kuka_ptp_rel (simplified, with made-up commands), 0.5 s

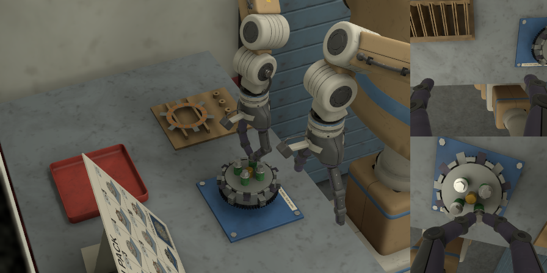R joints 122 0 -128 107 -45 20 -89, 347 -95 127, 0 0 -100, 22 -98 0, 6, tips 0 -11 146, 0 12 147. L joints 130 21 -110 112 -71 32 -90, 347 171 249, 0 0 -100, 0 -100 0, 126, tips 0 75 146, 0 -74 147. Torso joints 502. Base. Camera 862 920 1128, -28 -71 -64, -92 39 -3

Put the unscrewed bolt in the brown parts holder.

R: PTP_REL {A1 0.91, A2 -0.43, A3 -0.49, A4 -0.04, A5 0.73, A6 0.89, A7 -6.85}
R: GRIP(0.0)
